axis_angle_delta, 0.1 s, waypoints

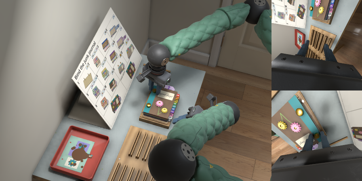R 738 -137 60, 1 0 -100, 99 -17 1, 26. L 551 25 132, 70 12 -71, -70 -12 -71, 50. Base. Camera 276 971 1524, 28 -56 -78, -88 -48 3

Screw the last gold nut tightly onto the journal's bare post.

right position: 0.0 0.0 0.1; rotation: 0.52 0.58 0.63 0.5; gripper: 2.3
left position: 0.0 0.0 0.0; rotation: -0.41 -0.89 0.21 0.4
base: 0.0 0.0 0.0
